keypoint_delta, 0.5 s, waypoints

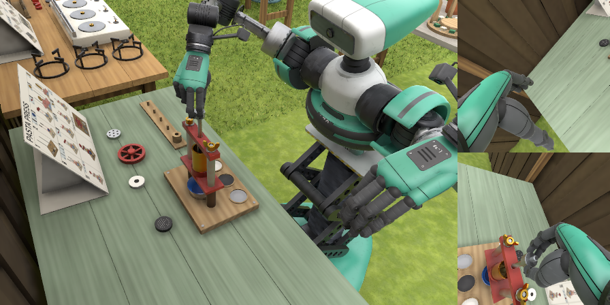R -57 513 727, 0 100 0, -21 0 -98, 19, tips 14 29 124, 23 64 125, 5 63 124, -9 40 57, -22 41 52. L 239 406 335, 0 100 0, 97 0 23, 96, tips 15 12 123, 21 -106 124, 4 -106 125, -13 -107 122, -28 -104 102. Base. Camera 1592, 2 67 74, 100 -3 0

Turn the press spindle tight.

R499501499515500467485499533t504533486i498483494m500486494r499501499l500500499 L500500499 B500500500
